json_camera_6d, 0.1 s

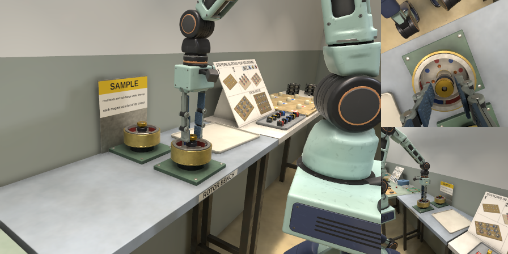R 4 14 800, -4 95 30, -70 18 -69, 38. Base. Camera 358, 4 -96 -29
{"arm": {"position": [0.004, 0.014, 0.800], "rotation": [0.711, 0.238, -0.662, -0.702, 0.182, -0.689], "gripper": 0.038}, "base": [0.000, 0.000, 0.000]}

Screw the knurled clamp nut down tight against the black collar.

{"arm": {"position": [0.004, 0.014, 0.800], "rotation": [0.962, 0.121, -0.243, -0.268, 0.273, -0.924], "gripper": 0.038}, "base": [0.000, 0.000, 0.000]}
